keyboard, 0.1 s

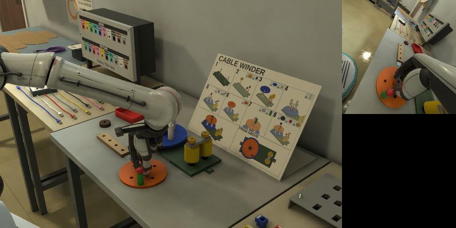R -101 671 989, 0 100 0, -38 0 93, 24, tips 21 43 177, 34 88 178, 9 89 178, -14 57 93, -30 55 85. Base. Camera 700, -1 45 89, 100 2 0

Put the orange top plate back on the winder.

> s1 x3 thumb 0 1 0 index 0 2 0
